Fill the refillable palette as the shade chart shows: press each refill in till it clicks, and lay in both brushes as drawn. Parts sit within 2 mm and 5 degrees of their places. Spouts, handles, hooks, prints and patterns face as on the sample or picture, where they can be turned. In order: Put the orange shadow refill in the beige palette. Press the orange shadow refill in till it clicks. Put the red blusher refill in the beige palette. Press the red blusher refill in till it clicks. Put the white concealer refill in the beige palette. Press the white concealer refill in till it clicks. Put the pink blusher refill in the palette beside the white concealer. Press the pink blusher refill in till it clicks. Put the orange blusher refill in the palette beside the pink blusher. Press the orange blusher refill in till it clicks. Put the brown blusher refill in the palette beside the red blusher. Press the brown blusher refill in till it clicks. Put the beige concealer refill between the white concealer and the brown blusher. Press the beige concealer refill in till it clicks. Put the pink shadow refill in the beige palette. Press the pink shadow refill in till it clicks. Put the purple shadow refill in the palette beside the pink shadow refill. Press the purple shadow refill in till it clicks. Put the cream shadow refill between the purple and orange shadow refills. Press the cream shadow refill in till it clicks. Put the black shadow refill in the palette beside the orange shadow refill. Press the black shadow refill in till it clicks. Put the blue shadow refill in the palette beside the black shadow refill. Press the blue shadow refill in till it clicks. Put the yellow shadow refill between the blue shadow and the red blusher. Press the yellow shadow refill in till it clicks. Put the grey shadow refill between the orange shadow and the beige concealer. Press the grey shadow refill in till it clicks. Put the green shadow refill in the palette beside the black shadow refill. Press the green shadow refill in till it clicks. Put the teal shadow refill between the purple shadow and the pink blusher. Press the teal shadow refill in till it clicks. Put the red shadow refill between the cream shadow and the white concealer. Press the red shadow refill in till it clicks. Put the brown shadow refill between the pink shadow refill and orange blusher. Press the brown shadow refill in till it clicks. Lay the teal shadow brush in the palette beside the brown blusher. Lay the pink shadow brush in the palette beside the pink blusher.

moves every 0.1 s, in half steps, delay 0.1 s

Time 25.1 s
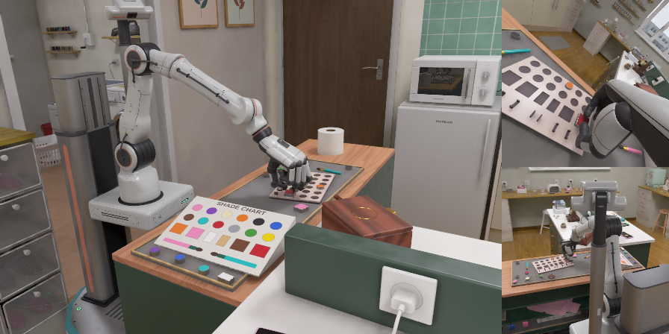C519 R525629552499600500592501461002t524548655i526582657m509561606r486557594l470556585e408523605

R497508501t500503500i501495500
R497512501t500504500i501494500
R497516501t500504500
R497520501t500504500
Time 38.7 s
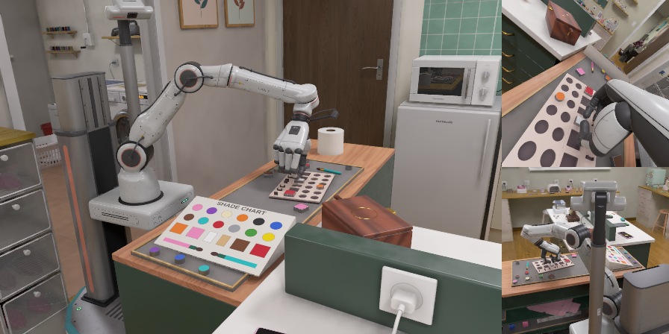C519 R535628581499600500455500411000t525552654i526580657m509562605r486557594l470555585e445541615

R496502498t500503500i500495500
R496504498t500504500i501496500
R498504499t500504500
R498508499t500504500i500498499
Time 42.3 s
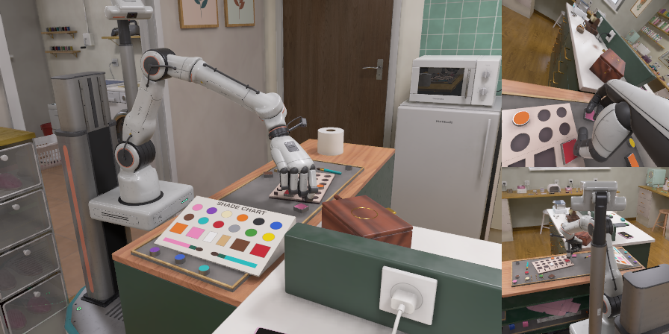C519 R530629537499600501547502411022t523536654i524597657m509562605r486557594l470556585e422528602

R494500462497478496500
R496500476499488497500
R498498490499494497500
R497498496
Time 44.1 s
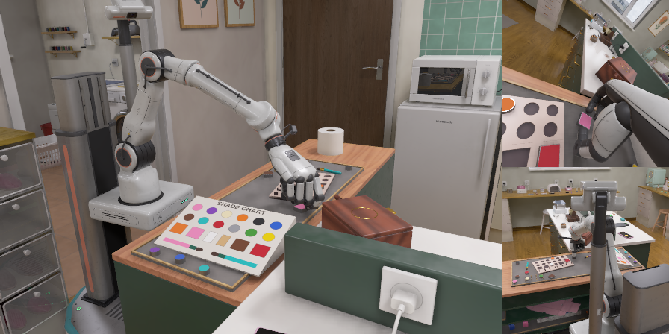C519 R531633529500600500564500423022t523536654i524597657m509562605r486557594l470556585e421529597

R500508500t501503500i501497500
R499504502t501505500i501495500
R498504499i501495500
R497502501t500503500i500495500
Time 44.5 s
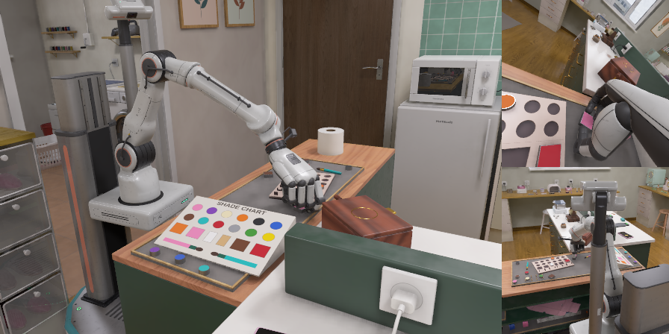C519 R531635529500600500565500424017t524540654i524594657m509562605r486557594l470556585e422530597

Ri500495500
Rt500498500i500499500
Rt500501499i501497498m500500498r500500498l500500498
R497498501t500504498i501494497m500499495r500500496l501500496
R498490504t500506498i501493497r500500496
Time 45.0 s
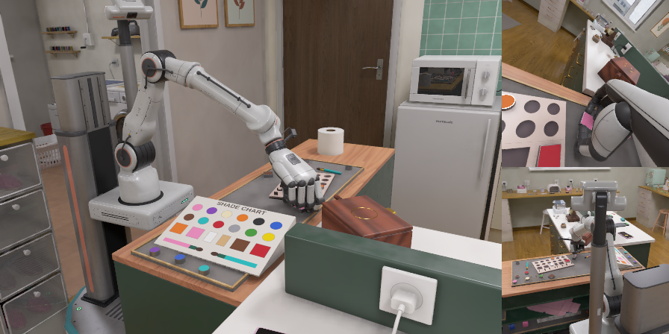C519 R531635529500600500565500424015t524540654i525592656m509562604r486557593l470556584e422530597

R500478513500496500500t501507498i501493498m500500495r500500496l501501496
R502470528500492500500m500500495r500500496l501501496
R507472552500488500500r500500496
R509476575500484500500i501493498m500500496r500501496l500501497
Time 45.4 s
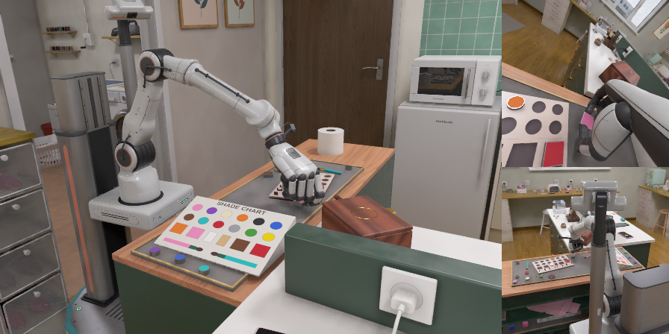C519 R532631533500600500568500427013t524541654i525590656m509561597r486557587l470557579e420528598

R510482587500482500500m500500496r499501496l500501497
R512490592502480501500
R512496596502478501500m500501496r499501496l500501497
R511498594502478501500
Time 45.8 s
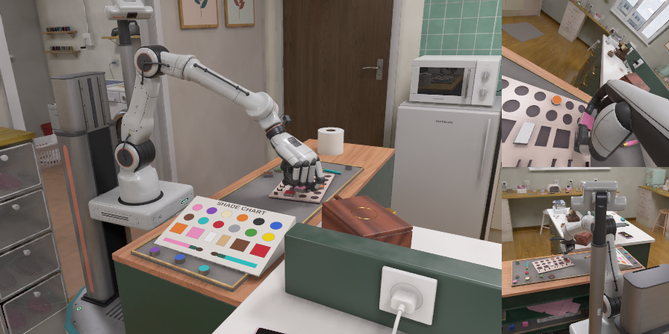C519 R535628552500600500578500437013t524541654i525590656m509561593r486558583l470558575e416526604

R510500595502478501500
R513498595503480499500m500502498r500502499l500501498
R513498595503480499500
R512500592503478499500
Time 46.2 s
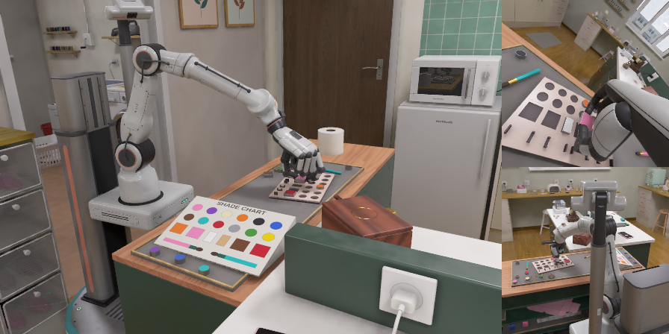C519 R538628573499600499587500450014t524541654i525590656m509563590r486559580l469559573e414524609

R509502579503482499500r500502499
R506504562503486499500
R504506537502492501500
R502506514502496501500
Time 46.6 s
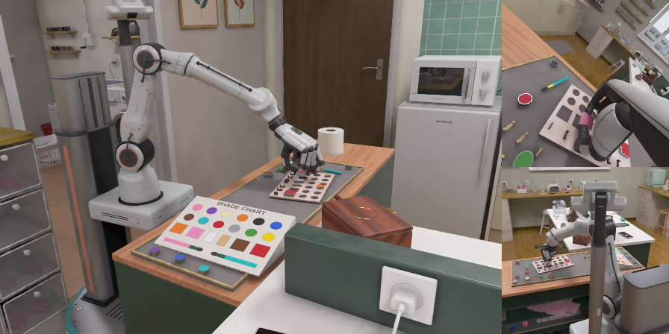C519 R540629589500600499592500461015t525541654i525590656m509564589r486561579l469559572e413524612

hold
R498498499
hold
hold
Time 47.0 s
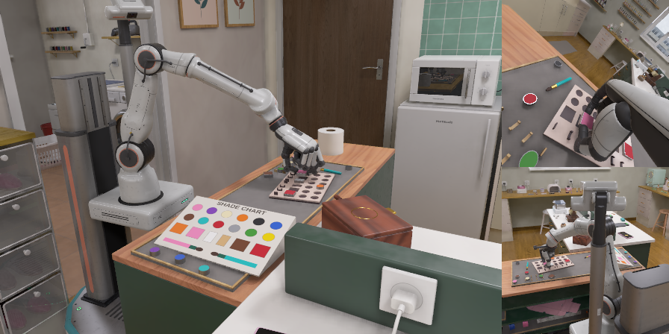C519 R540629590499600500593501462015t525541654i525590656m509564589r486561579l469559572e413524612

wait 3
R497496496
hold
R498498499
hold
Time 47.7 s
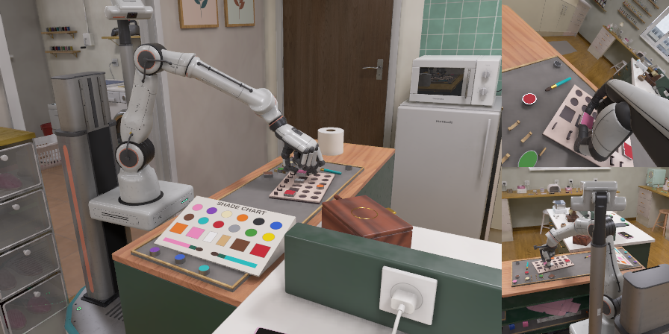C519 R540629589499600500593501462015t525541654i525590656m509564589r486561579l469559572e413524612

hold
R498502499
R498508499
R498510499501502498500
R498510499t501505498i501495498
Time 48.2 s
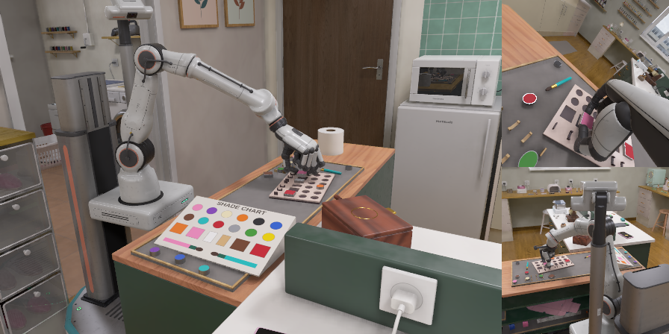C519 R540630590499600500593501462015t525541654i525590656m509564589r486561579l469559572e414524612

R497508501t500502499i500498499
R497506501t500499500i500501500
Rt500499500i500501500
R498500499t500498500i500502500
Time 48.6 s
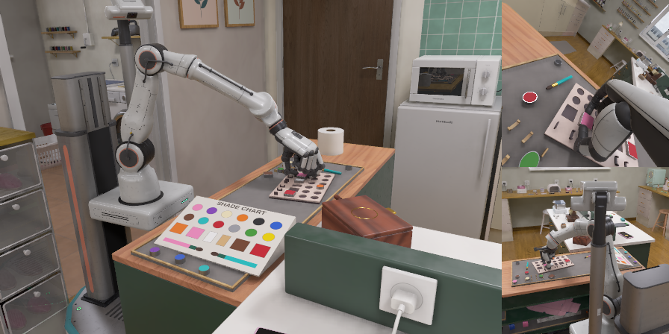C519 R540632590500600500592500461016t525540654i525591656m509564589r486561579l469559572e414525612

Rt500498500i500503500
R498498499t499497500i499503500
R498486499i499503500
R498476499t500505501i500498501m500498516r500496515l501496513
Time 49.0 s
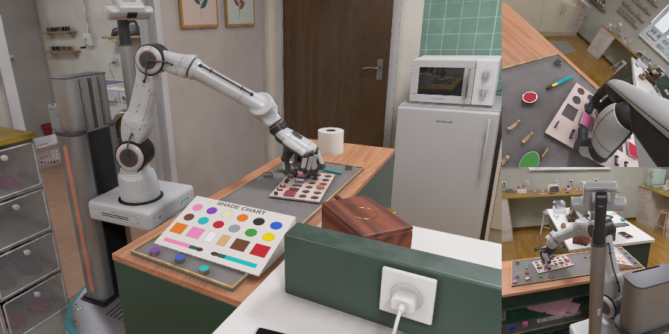C519 R540632590500600500592500461020t524538654i525593656m509564589r486561579l469559572e414525611

R498476499t500508500i500496500
R498484499m500499513
R497490496t500503500i500495500r500500503
R495494491
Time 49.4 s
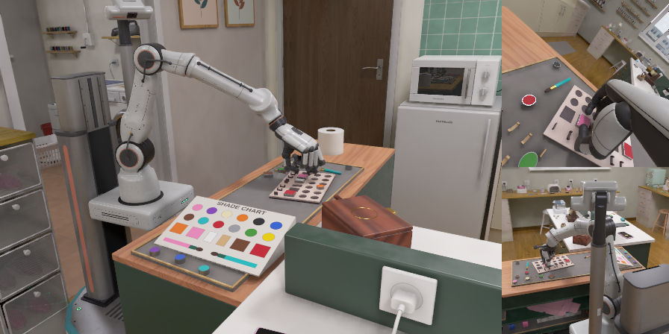C519 R540629590500600500592500461012t524544654i524591656m509562604r486557594l470555584e413524612

Ri500495500
R497500496t500502500i500495500
R498502499t500503500i500495500
R498502499t500504500i500495500
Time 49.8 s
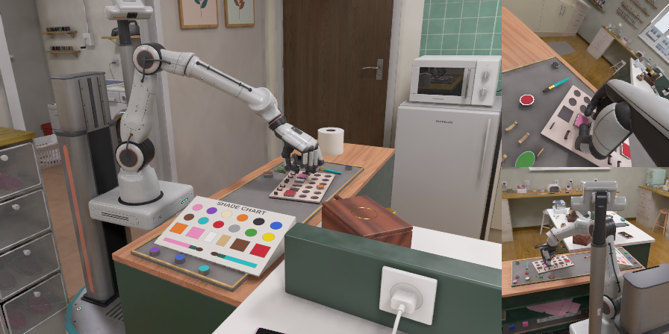C519 R540628588500600500592500461008t524545655i525586657m509562605r486557594l470555585e413524611

R498504499t500504500i500495500
R498506499t500504500i501495500
R497508501t500504500i501494500
R497510501t500504500i501494500
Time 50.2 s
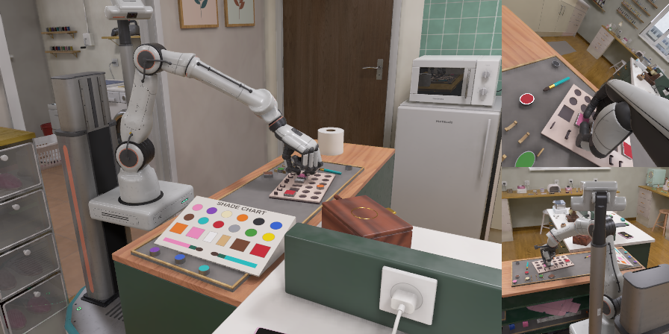C519 R540630588500600500592500461000t524549655i526580657m509562605r486557594l470555585e413524611

R496516500t500504500i500495500
R496520500t500504499
R496526500t500504500
R494530499t500504500
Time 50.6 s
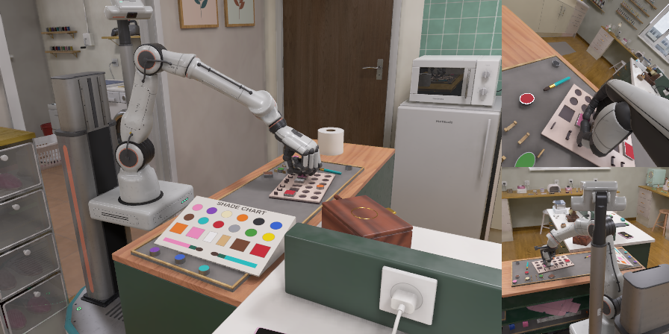C519 R540631588501600500592499461000t524554654i527575656m509562605r486557594l470555585e414524611

R493530501
hold
hold
R493522501
R493512501t501497501i499507502
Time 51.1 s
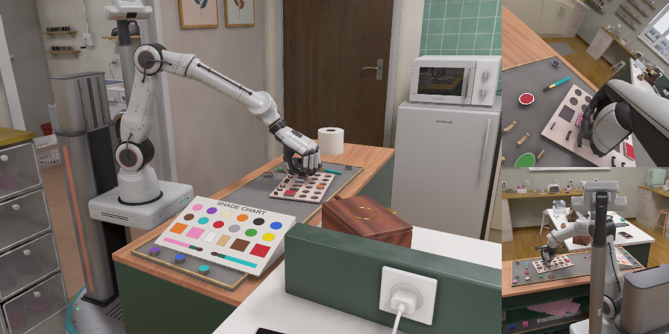C519 R540631588501600501592499461000t524556654i527574655m509562605r486557594l470555585e414524611

R494500499t501489502i498515502
R494488499t500481501i497521501
R488480488497500501500t500475500i497525500
R479482475496500503500t499487499i498514499
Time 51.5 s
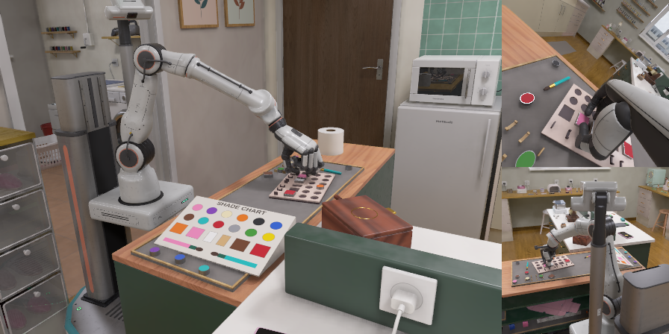C519 R540629588500600500592500461013t524542655i524592657m509562605r486557594l470555585e413524611

R461490455495500502500t500497500i500503500
R446496437492502503500t499504501i500496501
R435496423491502505500t500503500
R432498419491502505500
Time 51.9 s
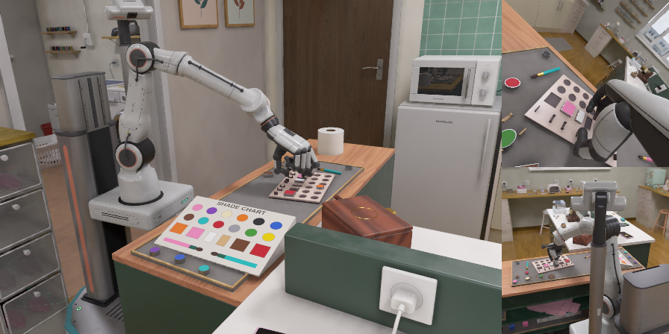C519 R529627575498600495592500461023t524536655i524598657m509562605r486557594l470555585e405522611

R432500419491502505500i500499500
R431500417488502506500
R433498417488502506500
R430498418488502506500
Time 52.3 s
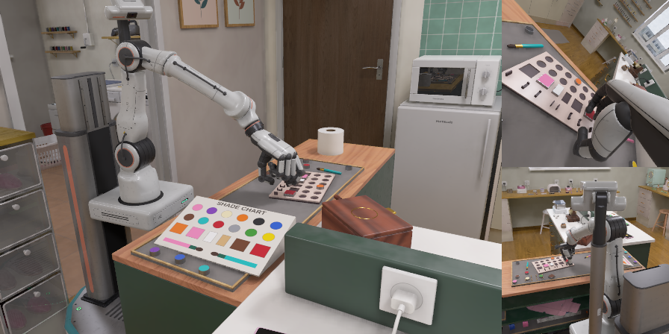C519 R516628559495599489591500460022t524536654i524597657m509562605r486557594l470555585e400521611

R430498418488502506500
R431500417488502506500
R433500417488502506500
R433500417488502507500
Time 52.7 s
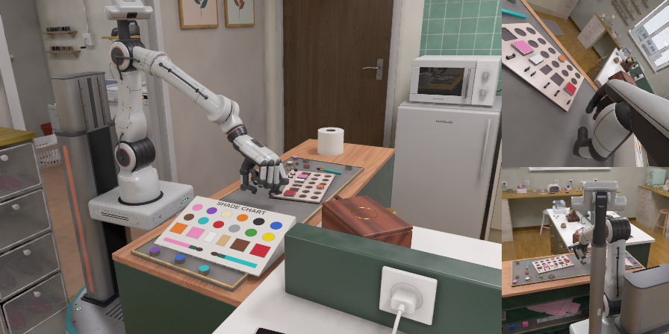C519 R501628540492598482591500458022t524536654i524597657m509562605r486557594l470555585e394521611

R435500423490502506500
R441502428491502505500
R457504446491502505500
R471504467
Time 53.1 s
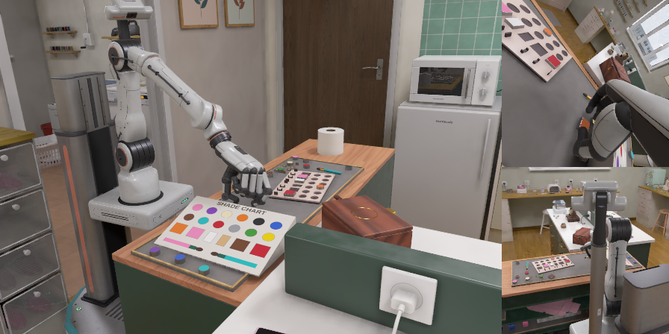C519 R487628524489596476590500457022t524536654i524597657m509562605r486557594l470555585e392521611

R485502484
R495500496497500501500
hold
hold
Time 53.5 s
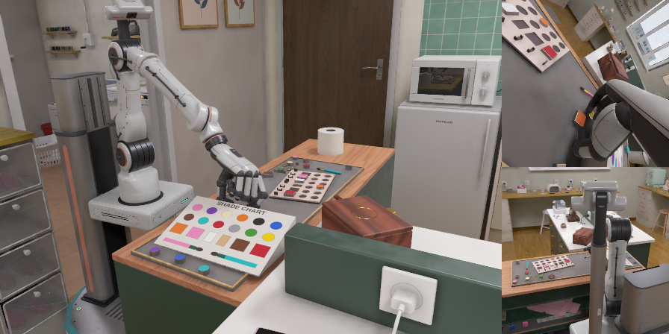C519 R485629521488596474590500457022t524536654i524597657m509562605r486557594l470555585e393521611

hold
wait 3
R499500502
hold
hold
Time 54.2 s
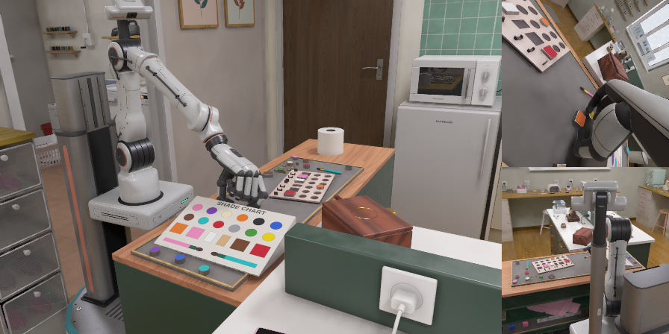C519 R485629521487596474590500457022t524536654i524597657m509562605r486557594l470555585e393521611

R500498500
R501504498
R503512499
R505520498
R505522498
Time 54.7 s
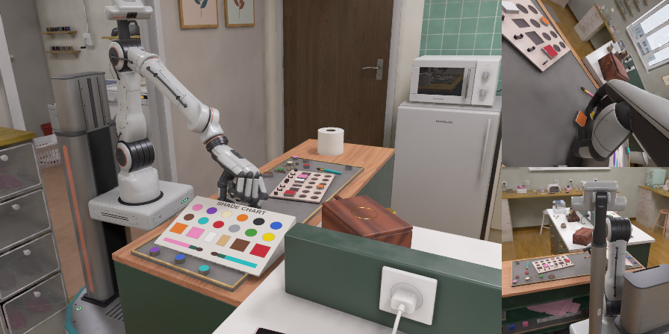C519 R485630521487596474590500457022t524536654i524597657m509562605r486557594l470555585e393521610

R504520497
R501514498
R500508500t500504500i500495500
hold
